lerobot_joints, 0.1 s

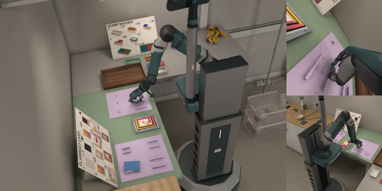R joints -70 41 125 -26 -20, 225 464 20, 22 0 -98, 7 100 2, 2, tips 18 33 107, 18 58 108, 7 43 69. Torso joints 670. Base. Camera -1207 618 1360, 74 -11 -67, -22 -97 -9
{"j1.pos": -70.1, "j2.pos": 41.2, "j3.pos": 125.1, "j4.pos": -26.1, "j5.pos": -19.7, "grip.pos": 2, "thumb_x.pos": 17.7, "thumb_y.pos": 33.2, "thumb_z.pos": 106.6, "index_x.pos": 18.3, "index_y.pos": 57.6, "index_z.pos": 108.0, "middle_x.pos": 6.7, "middle_y.pos": 43.2, "middle_z.pos": 69.0, "t1.pos": 669.8, "forward.pos": 0.0, "left.pos": 0.0, "turn_left.pos": 0.0}

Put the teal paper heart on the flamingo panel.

{"j1.pos": -70.1, "j2.pos": 40.1, "j3.pos": 125.4, "j4.pos": -25.2, "j5.pos": -19.8, "grip.pos": 0, "thumb_x.pos": 17.7, "thumb_y.pos": 35.5, "thumb_z.pos": 105.1, "index_x.pos": 18.4, "index_y.pos": 55.1, "index_z.pos": 106.3, "middle_x.pos": 6.7, "middle_y.pos": 43.2, "middle_z.pos": 68.8, "t1.pos": 669.7, "forward.pos": 0.2, "left.pos": 0.0, "turn_left.pos": 0.0}
